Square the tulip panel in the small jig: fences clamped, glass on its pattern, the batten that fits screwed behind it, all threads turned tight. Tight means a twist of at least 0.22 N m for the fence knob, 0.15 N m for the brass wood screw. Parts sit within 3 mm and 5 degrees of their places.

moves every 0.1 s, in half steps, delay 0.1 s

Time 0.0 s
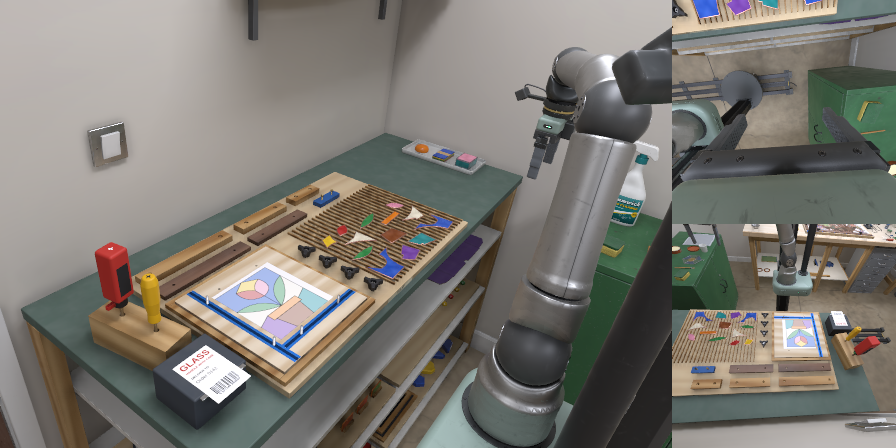C530 R625612516500600500558500581110e604551428

hold
R500494500
R500480500e500482500
R500464500e500464500
R500456500e500456500
R500458500e500458500
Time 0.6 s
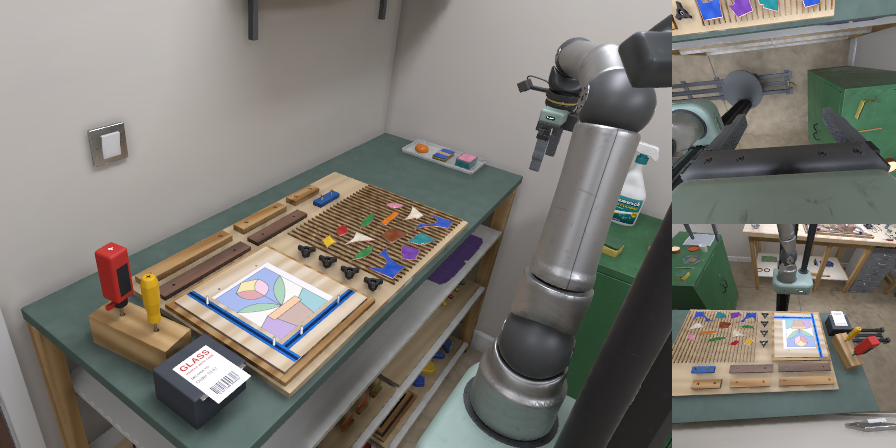C530 R625606516500600500558500581110e604548428

R500466500e500460500
R500484500e500476500
hold
hold
hold
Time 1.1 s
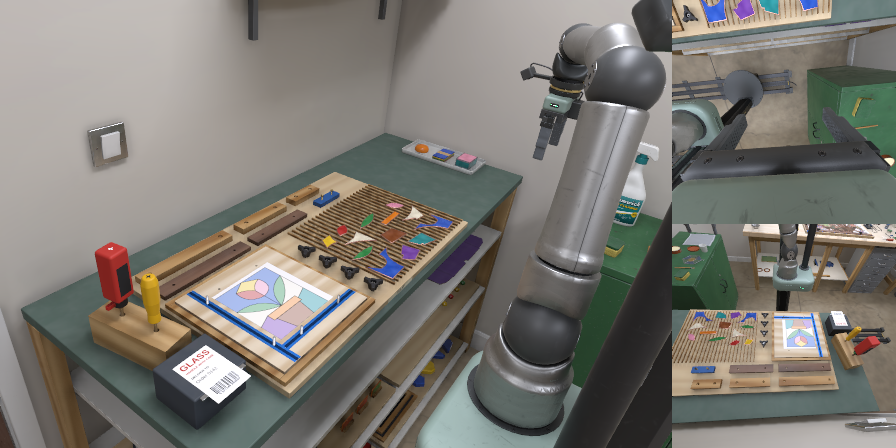C530 R625601516500600500558500581110e604540428

R500498500
hold
R484500500
R460502498
R431502497
R407504495
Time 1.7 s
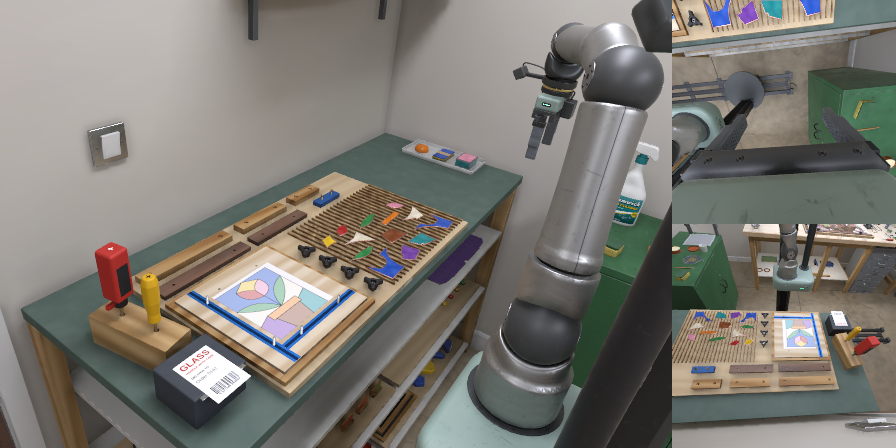C530 R619601515500600500558500581110e603539427

R389504495
R383504496
R381504496
R381504494
R379504494
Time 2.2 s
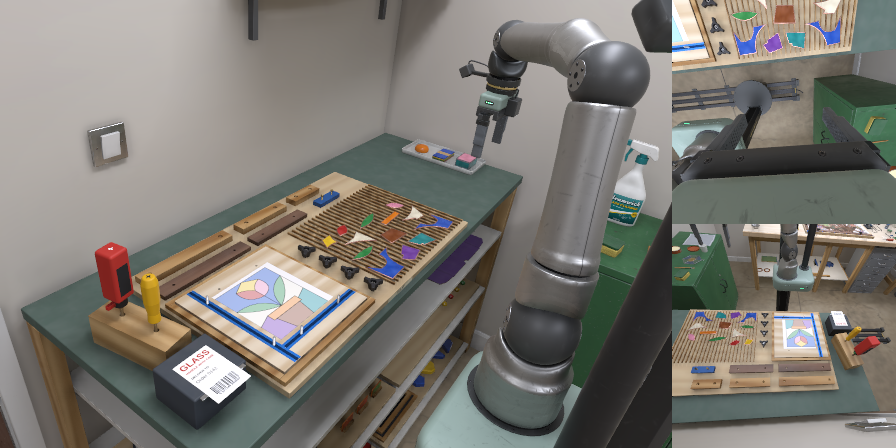C530 R588602514500600500558500581110e596538424

R381506494
R381506496
R381504496
R381504494
R381504494
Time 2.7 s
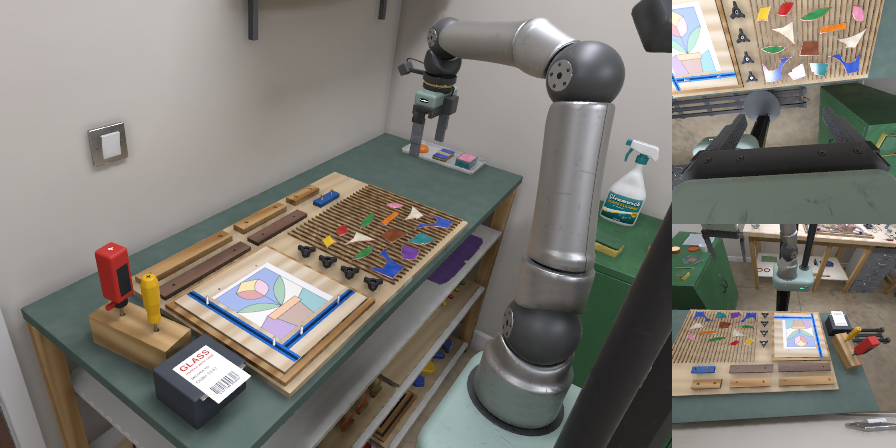C530 R554603513500600500558500581110e591539429

R379506496e475518547
R379506496
R389504495
R399504494
R421504496
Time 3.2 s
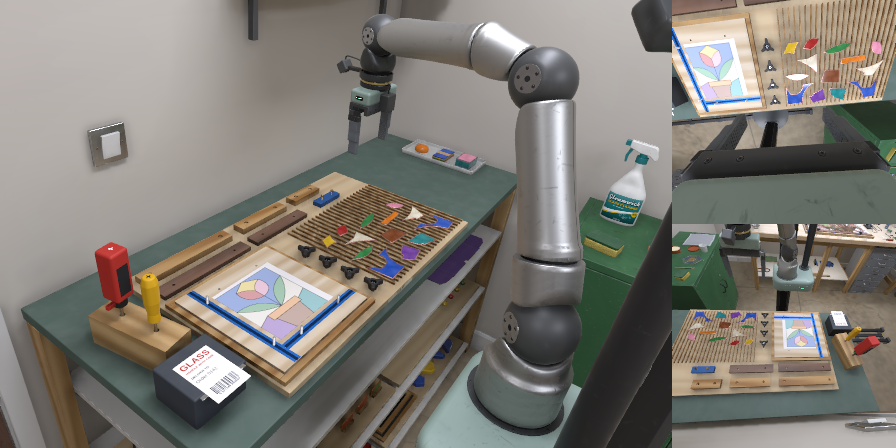C530 R522604511500600500558500581110e582545441

R448504499
R472500499
R490500499
hold
hold
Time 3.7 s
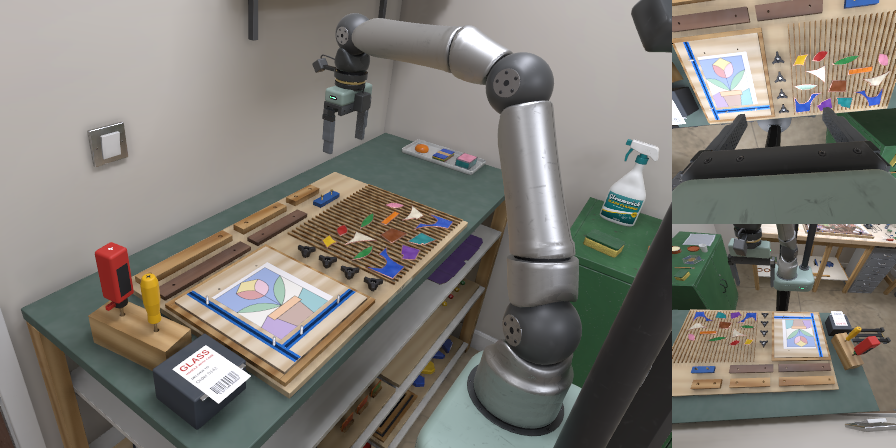C530 R512605510500600500558500581110e575548446

R482516498500510500460
R461532492500522500460
R440550488500534500460
R426564483500544500475
R416572482500550500500
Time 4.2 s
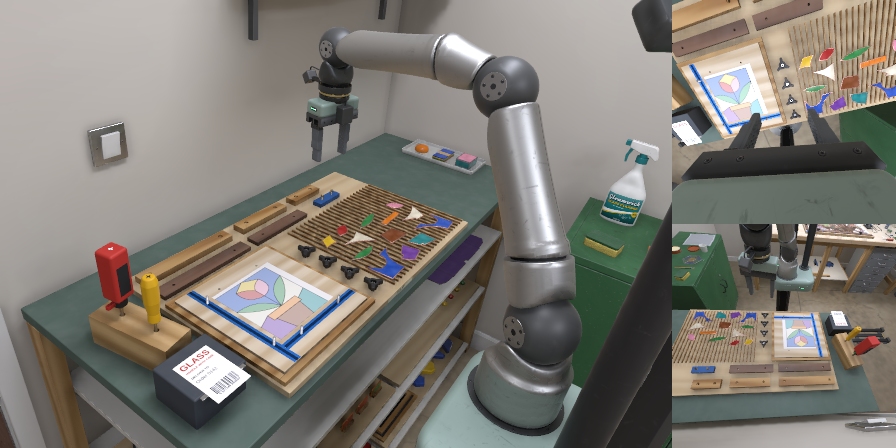C530 R502613508500600500573500568053e571551448

R410576481500552500500
R410576481500554500500
R410576481502554502500
R410576481502554502500
R412574481500552500500e429558513
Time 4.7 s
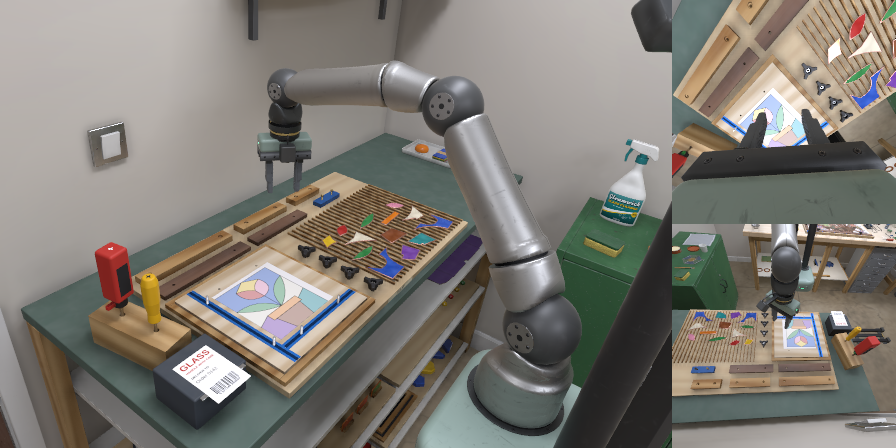C530 R474637502500600500598500518050e548564453

R410576481500552500500
R410578481500554502500
R409576479500554502500
R412574481500552502500
R418570484502548500500
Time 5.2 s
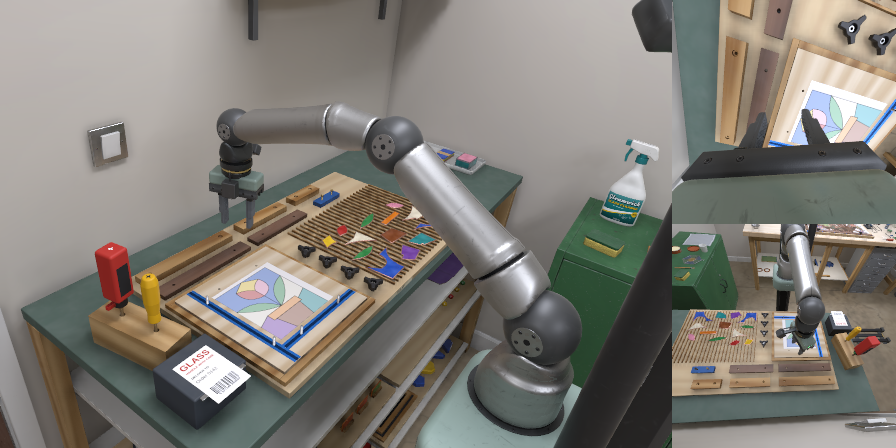C530 R452656498500600499596500472050e531580454

R426562485502544500500
R444548487500534502500
R463532492500522502500
R482514498
R494506499500502500500
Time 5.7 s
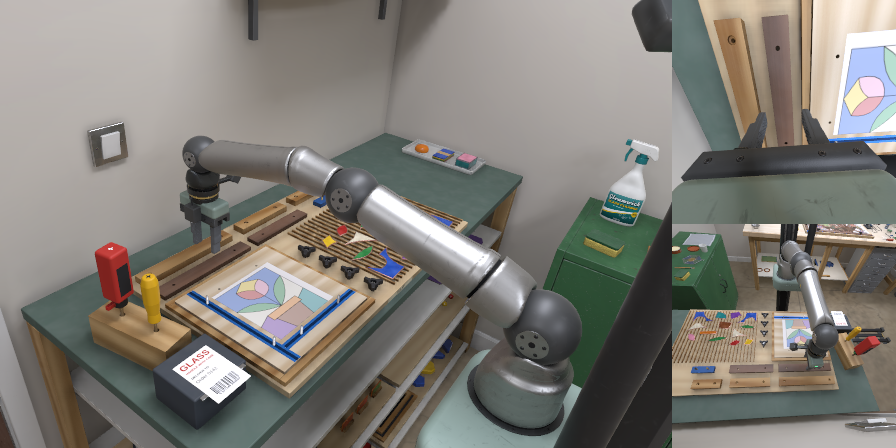C530 R436669494500600500582500443050e516605451

hold
R500498502
hold
R500500500
R500504500
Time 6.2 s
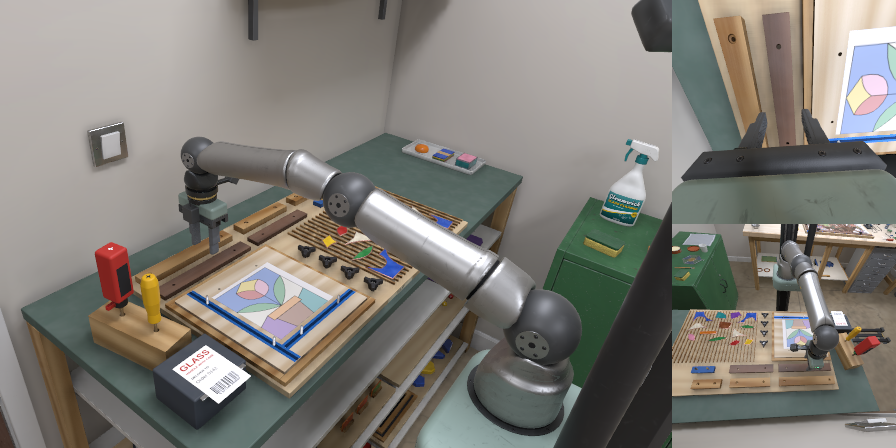C530 R436669494500600500582500443050e515607450

R500520498
R500540498
R500550498
R500552500
R500546500
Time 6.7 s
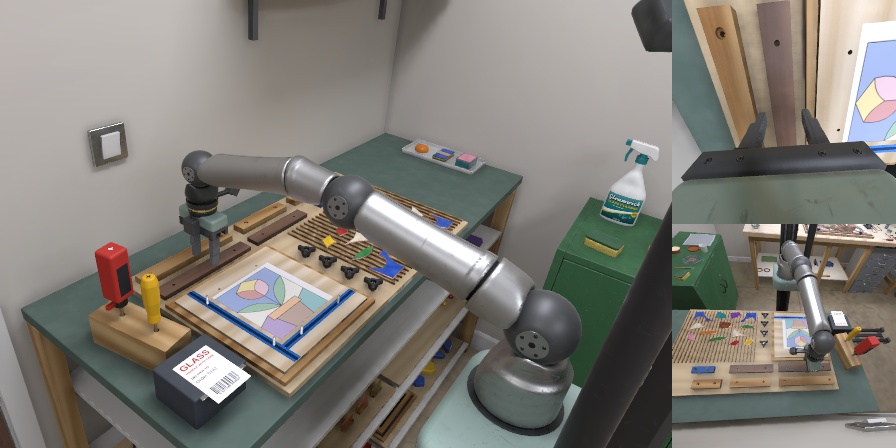C530 R436678494500600500582500443050e514608451

R500534500
R500518500
R500506500
R500502500
R500500500500500500460
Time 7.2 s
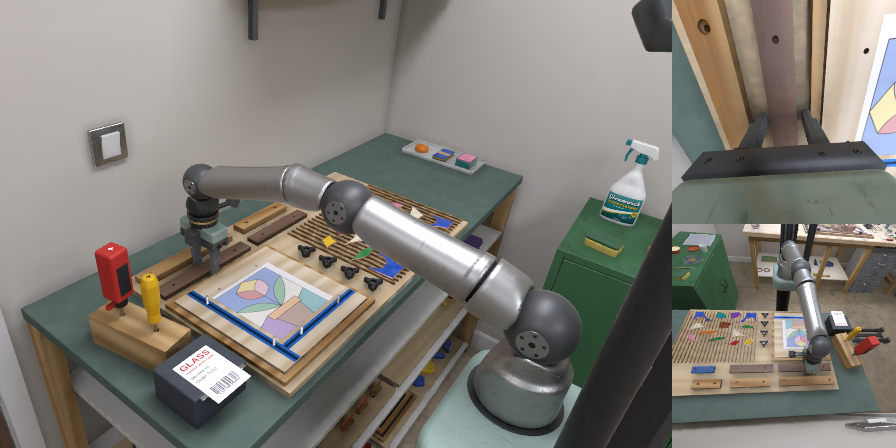C530 R436685494500600500582500443050e514611451

R500500500500500500460
R500500500500500500460
R500500500500500500490
R500500500500500500490
R500500500500500500490
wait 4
R500470500
R502442498500498500500
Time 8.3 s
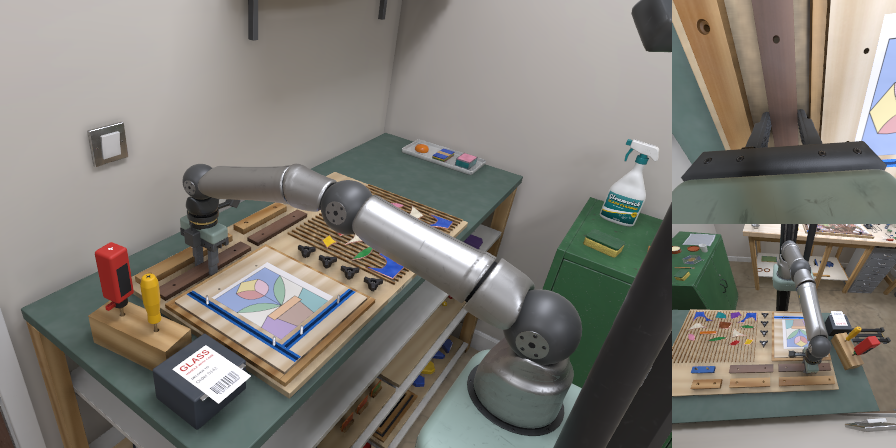C530 R436684494500600500582500443037e514611451

R510426481500482500500
R522430462500464500500
R534452442500448500500e543390490
R541484430500438500500
R543500427500434500500
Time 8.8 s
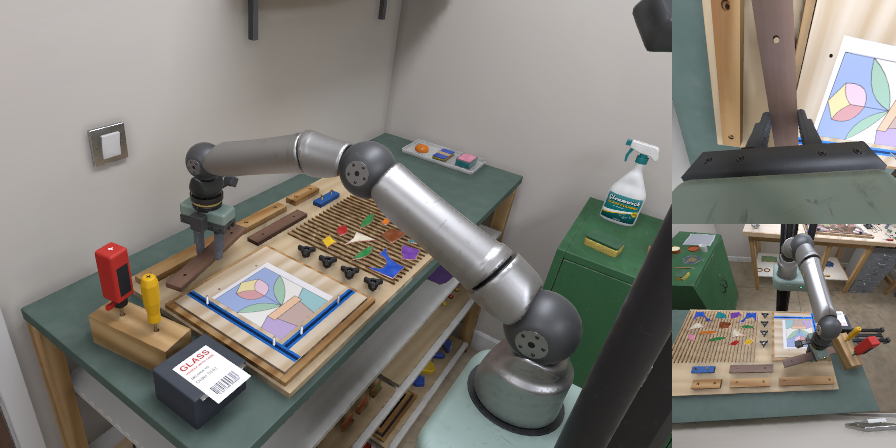C530 R441669484500600500596500472037e520591449

R543500427498432498500
R543498427498432498500
R543500427500432500500
R545500425500432500500
R543500427500432498500e536462494
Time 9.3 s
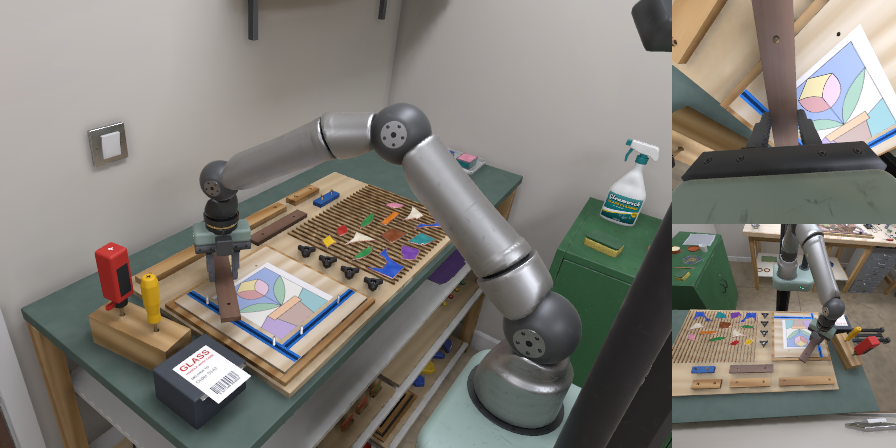C530 R453669463499600501593500537037e532572445

R541500430500434498500
R540502434498438498500
R531518449498454500500
R521532468500470500500
R509524485500486500500
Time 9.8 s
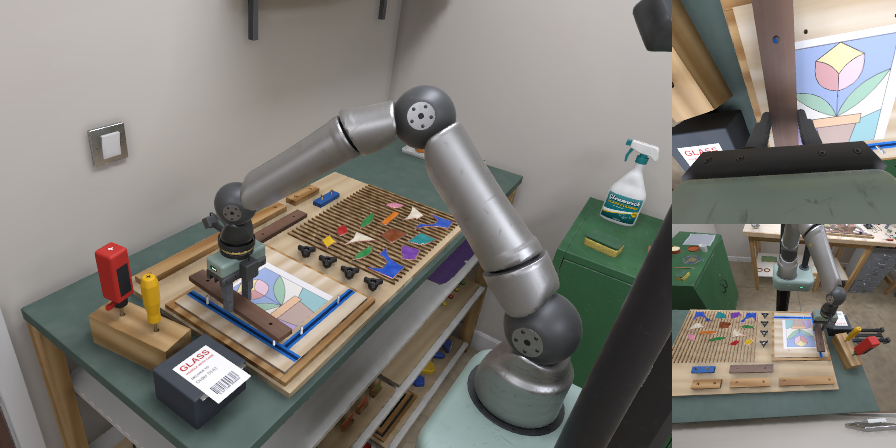C530 R464673446500600500558500581037e539563442

R502508496500496500500
hold
hold
R500500500
R500502500
R500506500
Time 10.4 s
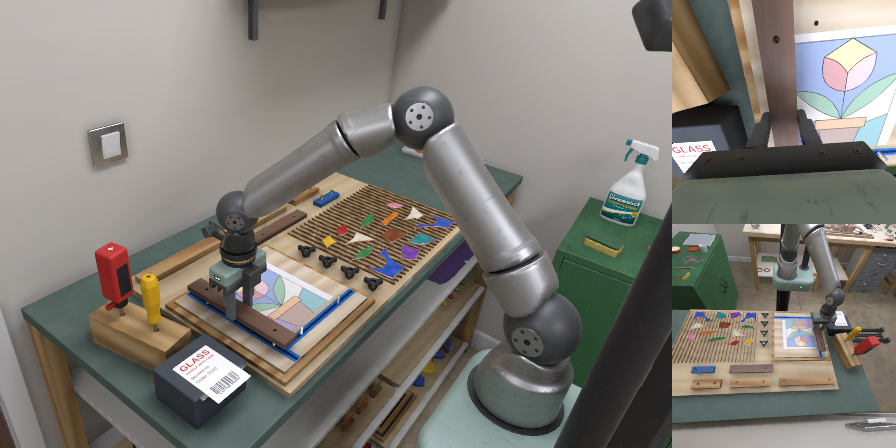C530 R464674445500600500557500582037e539564443

R498510500
R498510500
R500508500
R500508500
R500510500
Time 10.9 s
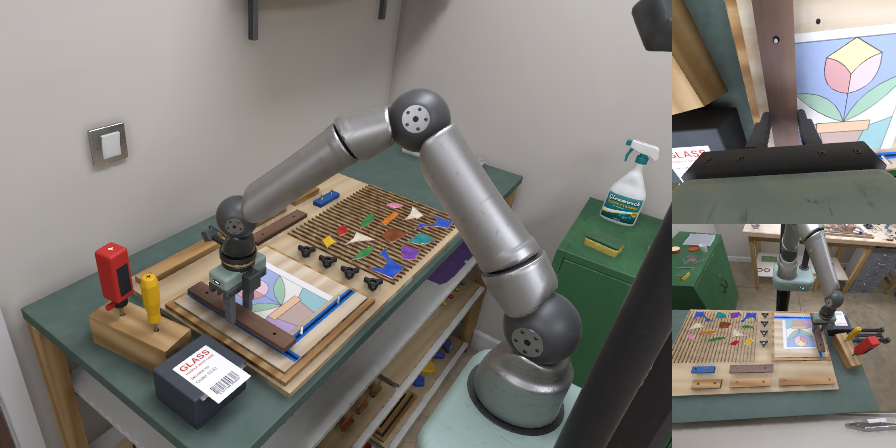C530 R464676446500600500557500582037e538565443

R500510500
R500510498
R500510498
R500510500
R500510502
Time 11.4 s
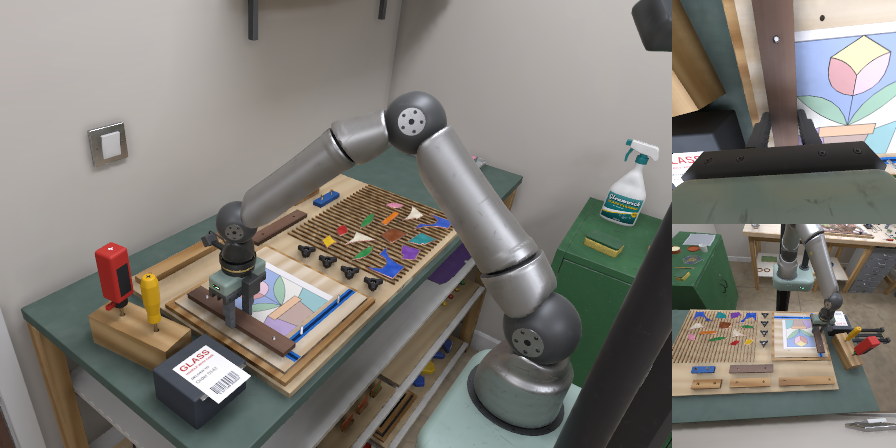C530 R464679445500600500557500582037e537566443

hold
hold
hold
R500500500500500500510
R500500500500500500509
hold
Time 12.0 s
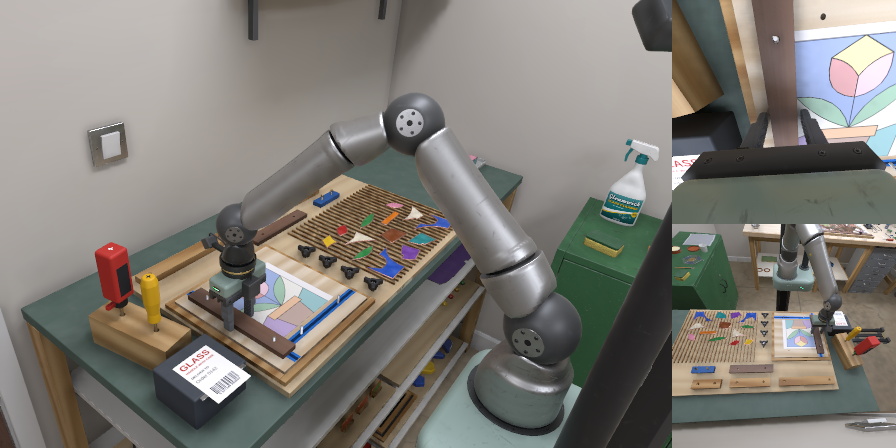C530 R464680445500600500557500582047e536567444

hold
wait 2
R498466504500504500500
R495438515500512500504
R481446552500540500500
R463472592500572500500e488524519
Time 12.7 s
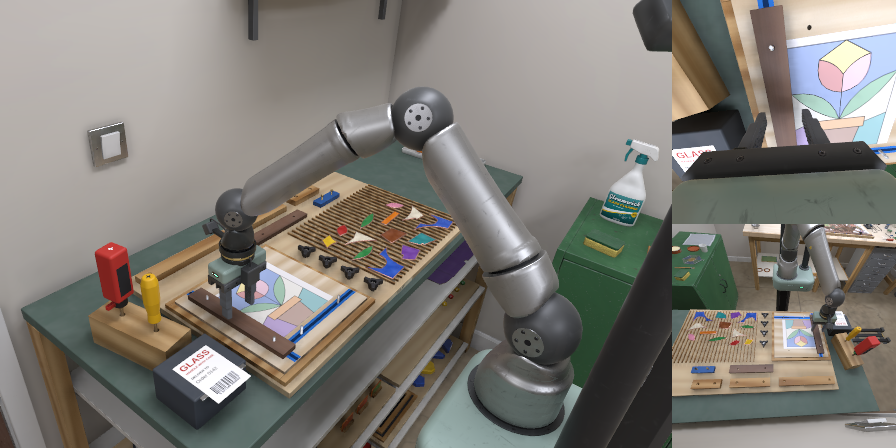C530 R463672448500600500563500577050e538564442

R455490613498588500500
R456496619500592500500
R455500617500592500500
R455502615500590500500
R459502611502586500500
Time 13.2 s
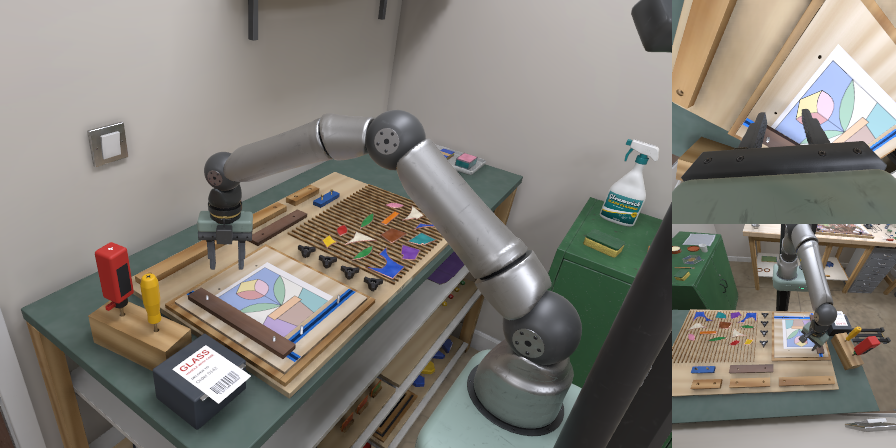C530 R451669480500600499600500503050e531576448

R460502602502578500500
R466500584502564502500
R476500563502548502500
R485498536500528502500
R493502513500510500500
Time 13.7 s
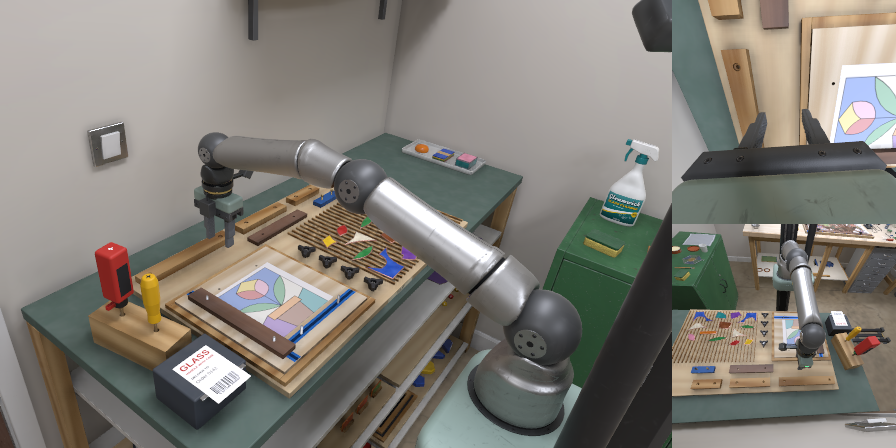C530 R442669503500600500583500444050e519602454

hold
hold
hold
B500494500
B500483500
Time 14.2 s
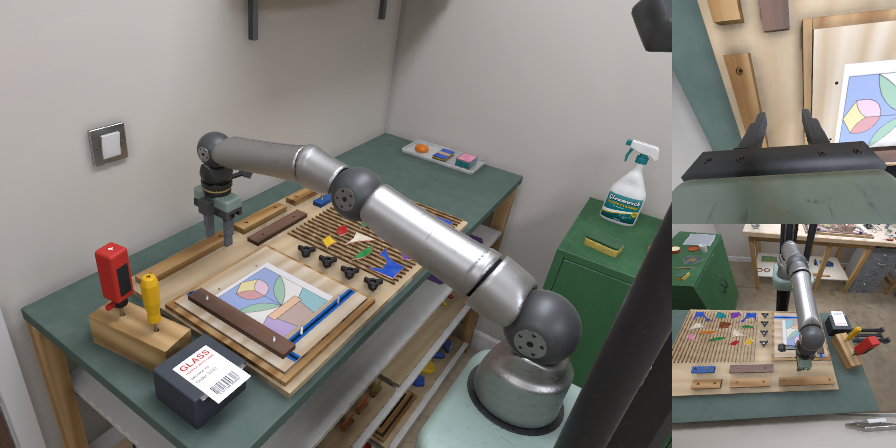C530 R442669503500600500582500443050e518606455

B500470500
B501458500
B501448501
B500442501
B501440500
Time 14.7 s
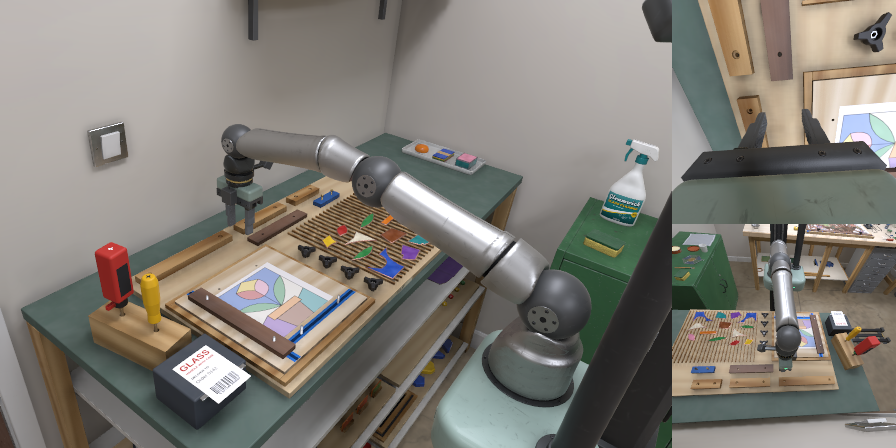C530 R454670521500600500582500443050e528606470

B501442500
B500448500
B501455500
B501466500
B500479501
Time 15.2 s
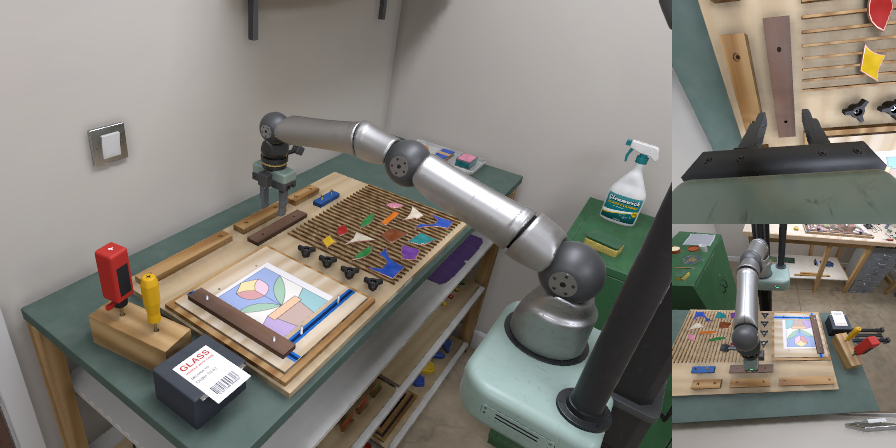C530 R471669545500600500582500443050e546606495

B500492500
hold
hold
hold
hold
